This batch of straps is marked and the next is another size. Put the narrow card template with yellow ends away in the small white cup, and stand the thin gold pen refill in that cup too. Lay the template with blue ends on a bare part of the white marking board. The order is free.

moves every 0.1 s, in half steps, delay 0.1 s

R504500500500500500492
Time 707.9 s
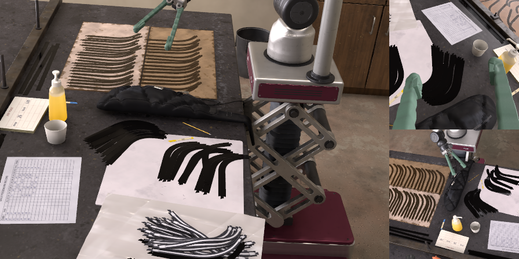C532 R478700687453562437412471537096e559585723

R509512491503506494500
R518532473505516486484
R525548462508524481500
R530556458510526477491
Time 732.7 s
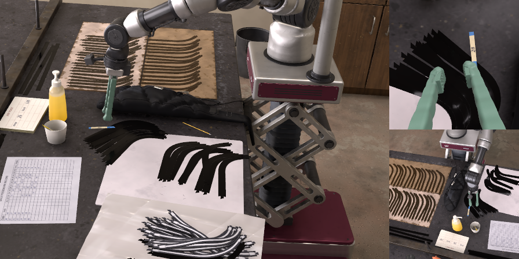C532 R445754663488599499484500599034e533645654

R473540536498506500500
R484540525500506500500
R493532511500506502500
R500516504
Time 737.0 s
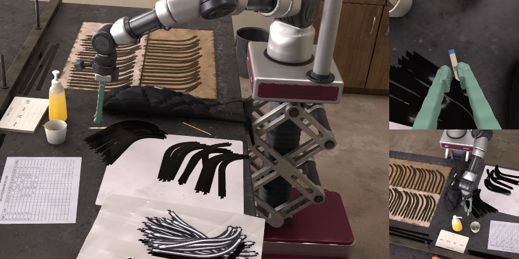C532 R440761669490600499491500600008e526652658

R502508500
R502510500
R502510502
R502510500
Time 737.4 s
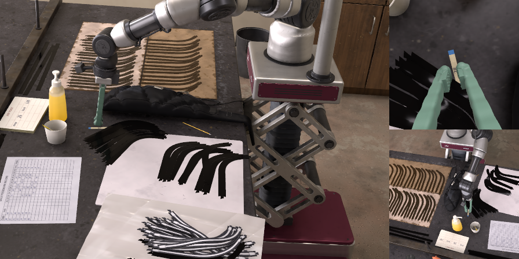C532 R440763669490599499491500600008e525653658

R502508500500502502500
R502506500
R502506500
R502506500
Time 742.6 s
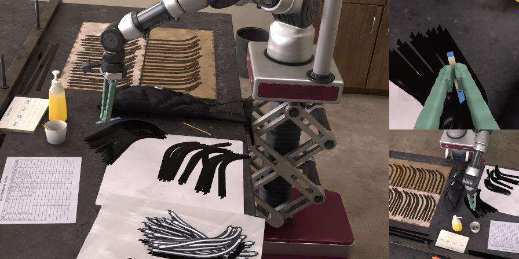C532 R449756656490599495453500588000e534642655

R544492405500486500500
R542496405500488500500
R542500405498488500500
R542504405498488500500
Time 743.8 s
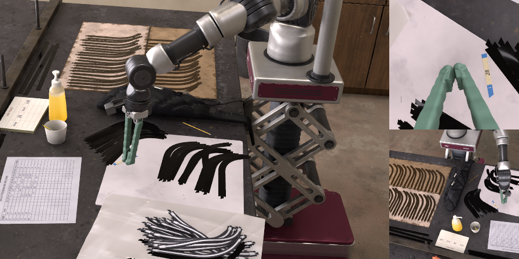C532 R467758611491599493437500577000e550651640

hold
R503498510500500500517
R499500530
R496502546500498502534
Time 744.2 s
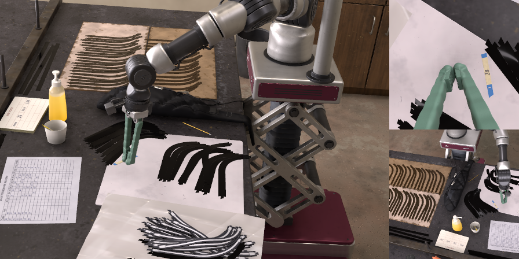C532 R467758612491599493437500577007e550650641

R493506554
R496510552
R496514542
R497514530500500502500
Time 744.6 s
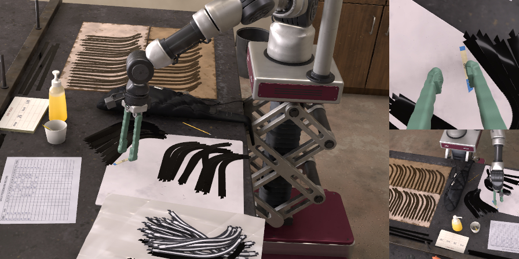C532 R466761623491599492436500577034e547647644

R501508514
hold
hold
hold
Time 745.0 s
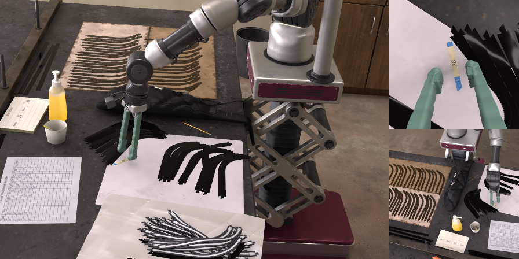C532 R465762626490599492436500577034e547646644

hold
hold
R504500500
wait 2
R504498498500498500475
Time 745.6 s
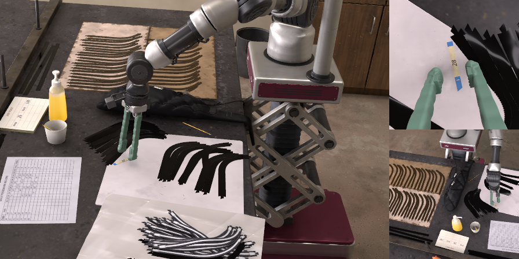C532 R466763626490599492436500577034e547647644

R504500500
R502506502498500500500
R502510502498500500500
R502508502
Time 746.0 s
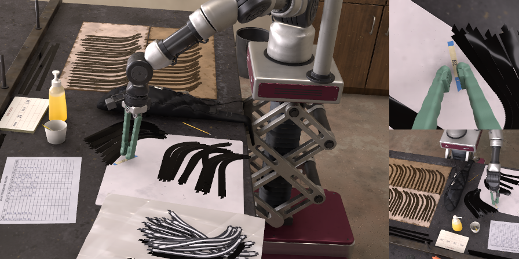C532 R466764626490599491435500576008e546647644

R502506500
R502506500
R502508500
R502508500
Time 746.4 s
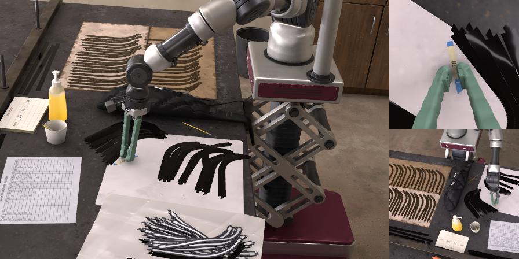C532 R466766626490599491435500576008e545648644

R502506500
R504498502
hold
hold
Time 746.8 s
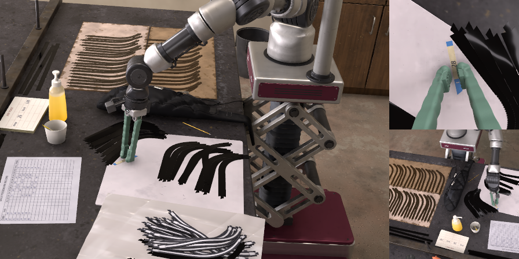C532 R466766626490599491435500576008e545648644

hold
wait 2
R502504498
R502508498500500500492
R502510498
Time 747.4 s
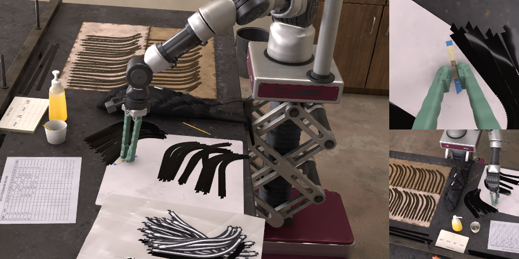C532 R466766626491599491435501576002e545648644

R500510502
hold
hold
R500504502
R502498500
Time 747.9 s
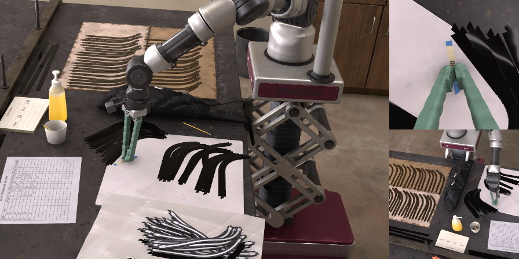C532 R466766626491599491435501576000e545648644

R505490492
R512482479
R519484463
R524494456
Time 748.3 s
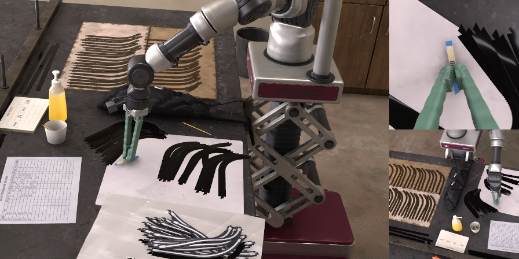C532 R468764621491599491435501576000e548648643

R524504458
R519510469
R511510483
R504508494498500500520
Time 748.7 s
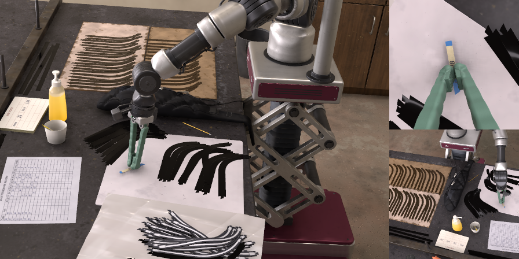C532 R471766614491599492435500576000e550650641

hold
R502500502500500502500
hold
hold
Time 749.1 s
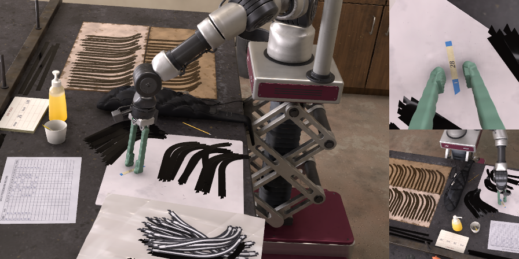C532 R471766614490599491435500576026e551651640

hold
R511480511502498500500
R522460524502496500505
R539452541504490502500
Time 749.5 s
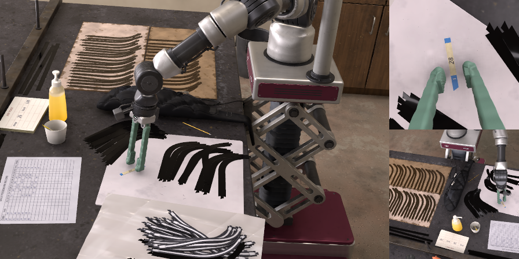C532 R473762617490599492434500575031e553646641

R553458559508486503500
R563466568510484503500
R564472572510484503505
R566480574510484503500e515464515
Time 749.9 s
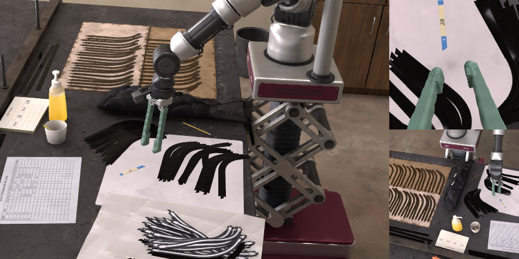C532 R486755631488599496426494567036e561630645

R568486574510482503503e513468515
R568490574510482503500e506468519
R566492572510484501503e498470522
R570498576512482501500
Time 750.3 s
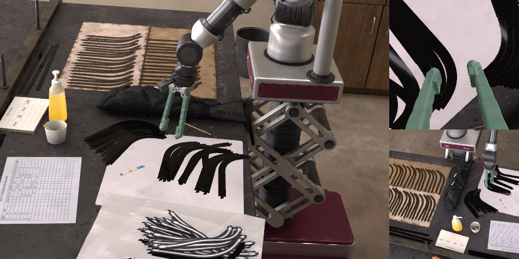C532 R500753647486599500418489555042e568618650

R568502574512482503500
R568508572510484503500
R564514570508486501500
R557522563508486501500
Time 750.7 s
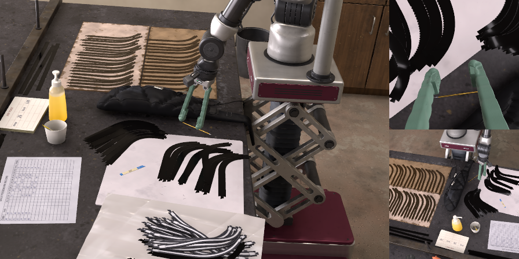C532 R515754663483599505411483543042e566610659

R548530552508488501500
R535534535506494499500
R524536520502498498500
R515524511
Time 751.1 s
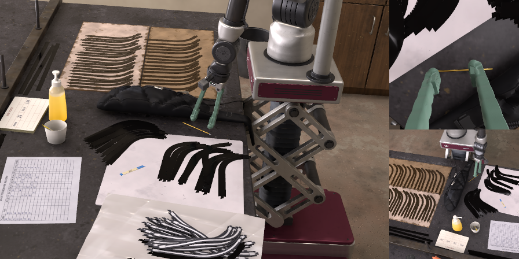C532 R522761670482598508409480537042e551610668

hold
hold
hold
hold
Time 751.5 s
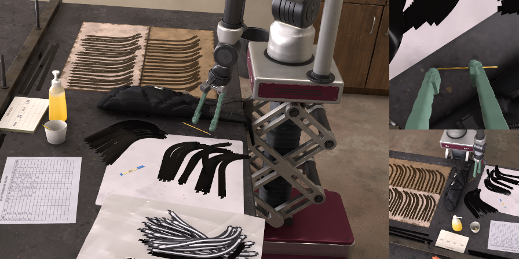C532 R522762671482598507409481537042e548610669

hold
R504502500
R504504500
hold
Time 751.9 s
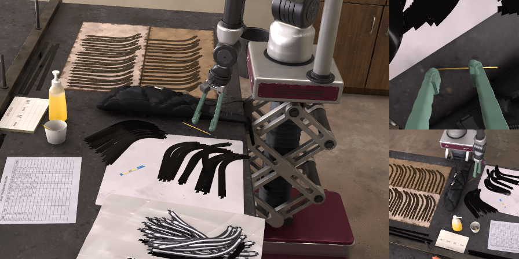C532 R522762671482598507409481537042e548611669

hold
hold
R506502503
R508508503
R508512501
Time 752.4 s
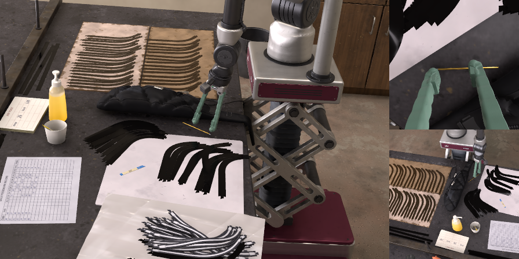C532 R523762671482598507409481537042e548611669

R508512501
R506510501
R504508502
R504508502
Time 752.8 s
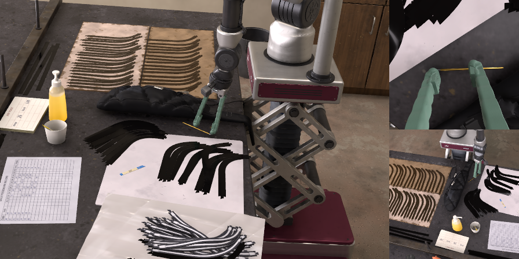C532 R523765671482598507409481537042e544613670

R504510500
R504510500
R502498502
R502498500
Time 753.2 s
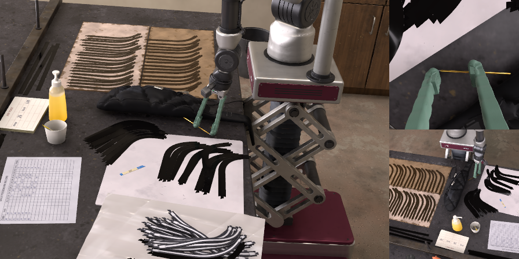C532 R523765671483598507409481537042e543614670

R504500500
hold
hold
hold
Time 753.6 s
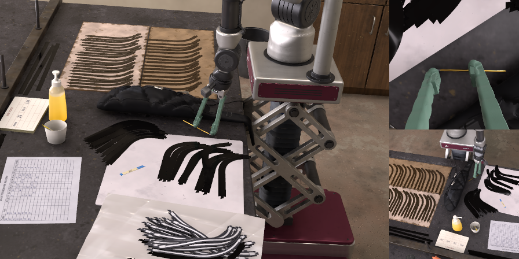C532 R523765671482598507409481537042e543614670

R504504500
R504506500
R502506498
hold
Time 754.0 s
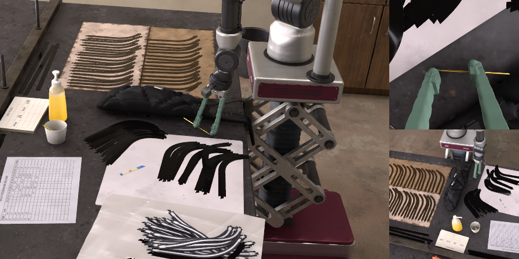C532 R523766671482598507409481537042e542614670

R501504494
hold
R499506492
R499504494
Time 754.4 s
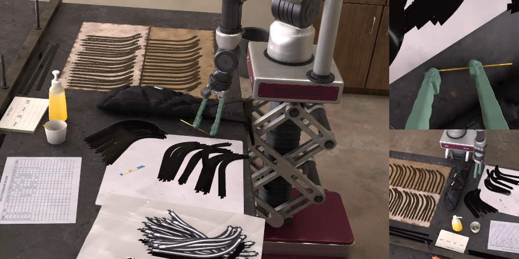C532 R523766670483598507409482537042e543614669

R499498494
R498492498
R500488500
R496488502
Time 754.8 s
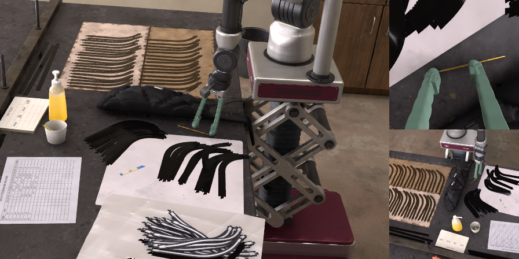C532 R522764670483598507409481537042e546613668

R473490506
R457492510
R471494510
R492498503
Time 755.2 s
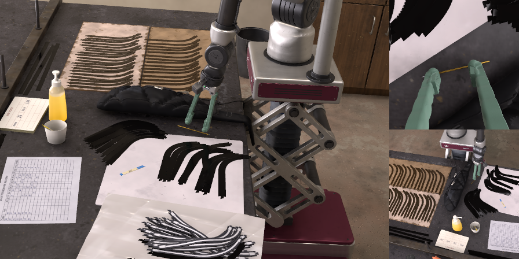C532 R515762671483598507409481537042e548612668

hold
hold
R491504509495502490500
R479504516490502479500
